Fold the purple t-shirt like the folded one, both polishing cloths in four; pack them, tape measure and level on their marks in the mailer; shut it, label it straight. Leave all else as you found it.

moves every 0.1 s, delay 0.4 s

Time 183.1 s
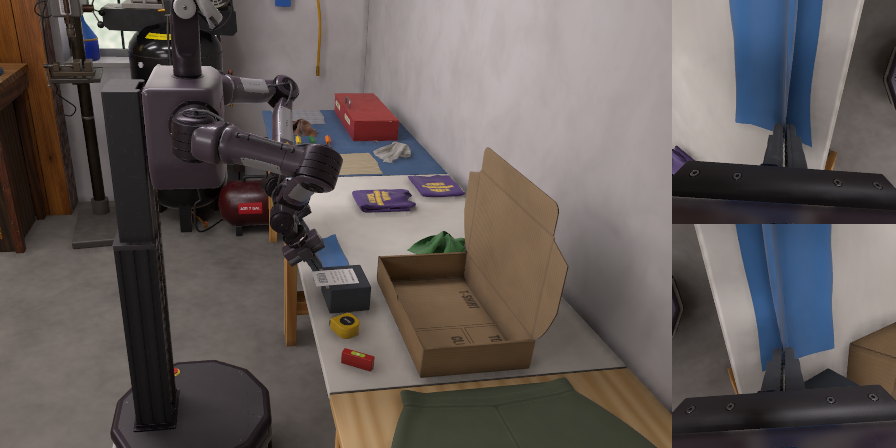C525 R502718630552585510583447515002e497613568 L490718687552585509416553485003e462615746

R506500499e498504491 L503499501
R506500498500500500510e497503490 L503500501501500499510
R504499498500500500508 L501499500501500499508
R502498498499500500518 L499498501501499500518
R500496499 L499497501
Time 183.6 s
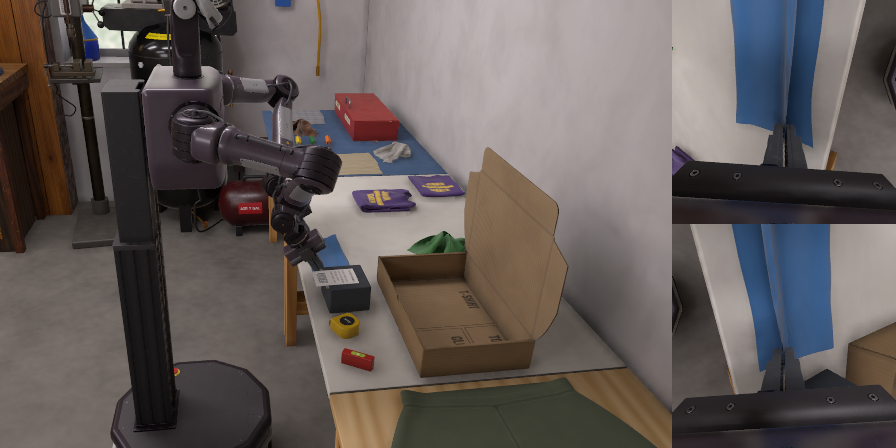C525 R503718630552585510584447515002e496614566 L491718687552585509416553485003e462615746

R498495500500500500518 L499497500500500500518
R498496500 L498496499
R497496499 L497495499
R494495499 L494495498
R491495498 L491495498
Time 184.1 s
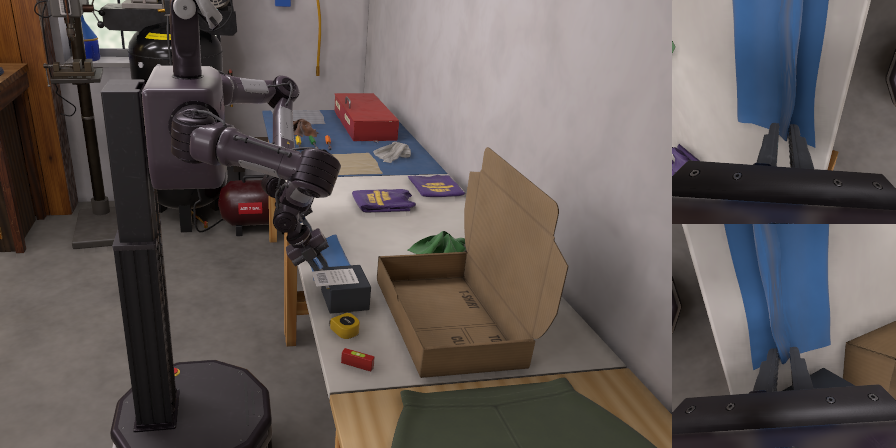C525 R504717630552585509584447515028e495614564 L491717687552585510417553485011e462615746

R489495498 L490495497
R489494498 L490494497
R491491498 L491491498
R494487498 L493487499e500498500
R496483499 L495483499e501497500
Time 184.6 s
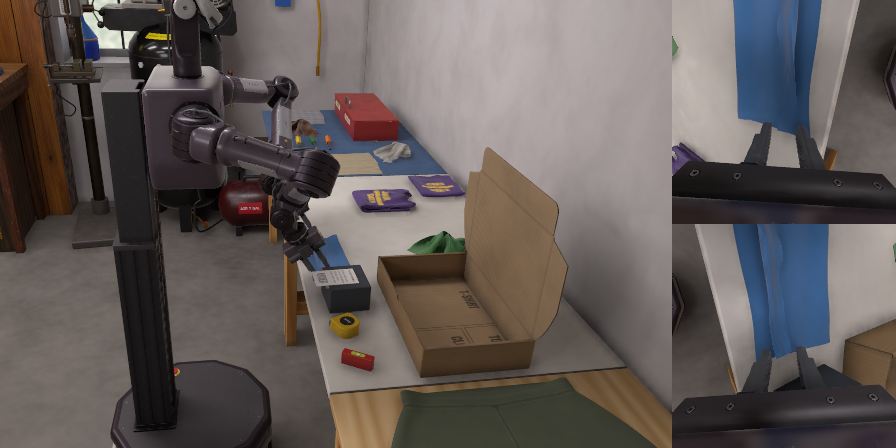C525 R501714629552585510584447515030e495615563 L488714686552585510417553485030e461616747

R496481499 L496481498e502497500
R497484499 L497484499e502496499
R498489500 L498489499
R499494500 L499494499
hold
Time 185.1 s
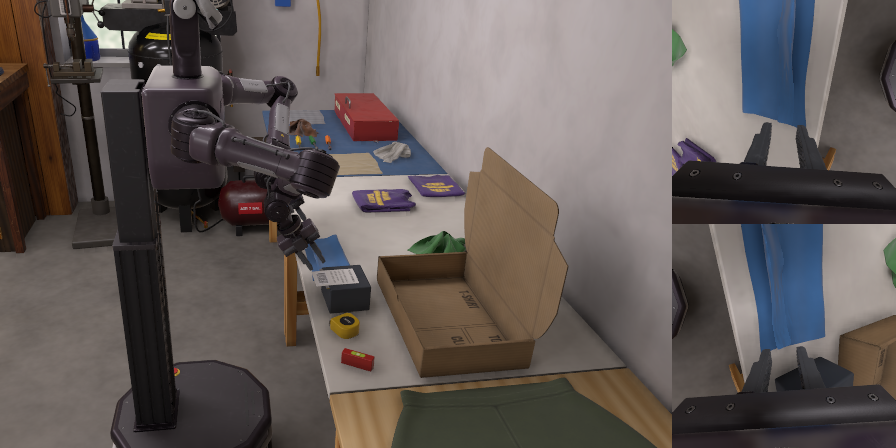C525 R498707629552585510584447515030e495614563 L484707686552585509417553485030e461616747

R499499500500500499500 L499499500
hold
hold
hold
hold
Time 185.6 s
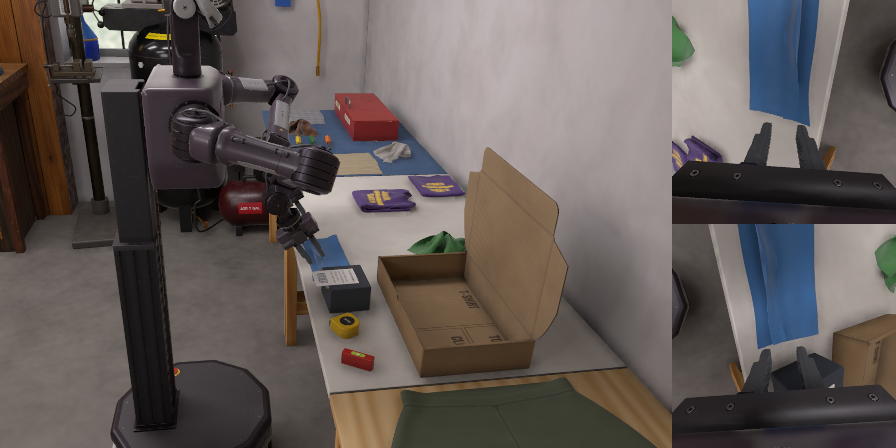C525 R498704629552585510583447515030e495613563 L484704686552585510417553485030e461615747

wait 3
R501502501498500507494 L501502499499500507495
R504504502497500513489 L504504500497500513490
R509506504497500515500 L509506501496500515500
R512508505497500515484 L514508502496500515485
R515509506497500515500 L517509503497500515500
R517510506497500515495 L518510503497500515495
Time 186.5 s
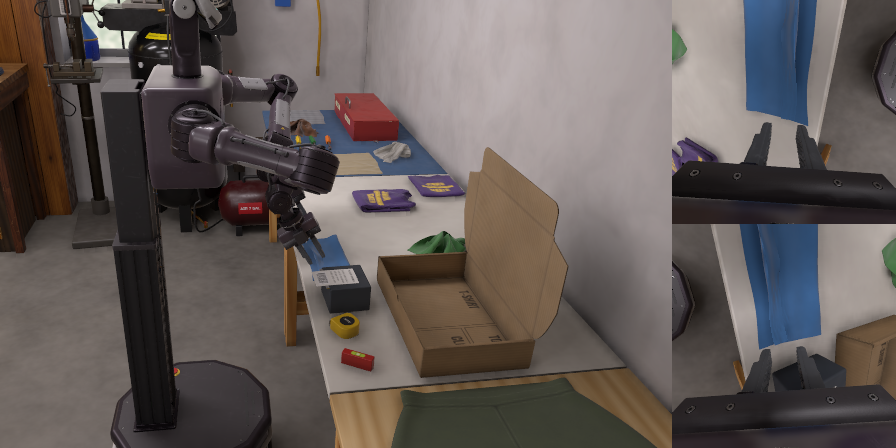C525 R499705629544590508588455516030e495611561 L485705686544590509412545484030e460613749

R516511506496500515500 L517511502496500515500
R513511505496500515500 L514511502496500515500
R508510504497500515500e504503517 L510510501497500514500
R504509502498500513500e504502518 L505509501497500513500
R501508501498500508500e502504512 L501509499498500508500e508503490
